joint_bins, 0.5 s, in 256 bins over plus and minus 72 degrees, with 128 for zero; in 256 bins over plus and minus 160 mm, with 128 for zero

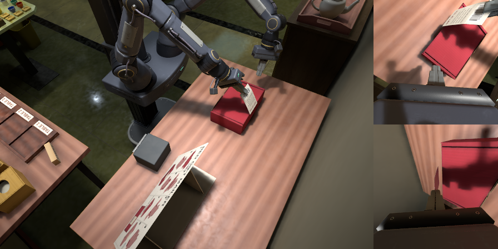R joints -40 36 -30 109 78 5 24, 562 -48 182, 63 28 -73, -76 4 -64, 0. L joints 12 48 23 75 -15 60 -46, 573 126 141, 0 -41 -91, -84 -50 22, 0. Torso joints 498. Base. Camera 739 -731 955, -33 45 -83, 86 50 -7

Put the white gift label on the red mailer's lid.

168 121 182 142 98 97 144 1 124 130 127 128 127 125 132 0 128 128 128 128
